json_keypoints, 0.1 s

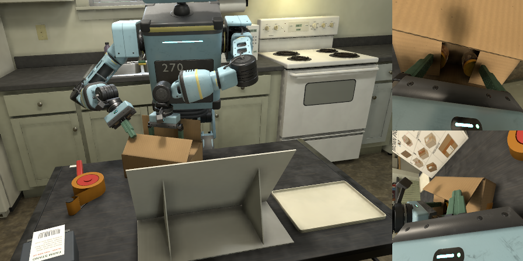R 424 -195 914, 59 53 -61, 11 -80 -59, 0. L 387 -73 857, 1 0 -100, -33 -94 0, 110. Base. Camera 1468 49 1362, -92 0 -39, 1 100 -3
{"right": {"points": [353.0, -258.4, 987.0, 422.4, -186.7, 919.6, 424.6, -202.7, 907.8]}, "left": {"points": [386.0, -72.6, 977.1, 365.8, -133.8, 857.0, 408.2, -11.3, 857.3]}, "base": [0.0, 0.0, 0.000]}

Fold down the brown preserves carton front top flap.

{"right": {"points": [365.4, -256.5, 977.9, 416.6, -183.0, 897.4, 415.3, -198.7, 884.8]}, "left": {"points": [386.3, -72.4, 975.7, 365.5, -134.2, 855.8, 407.8, -11.6, 855.5]}, "base": [0.1, 0.1, 0.000]}
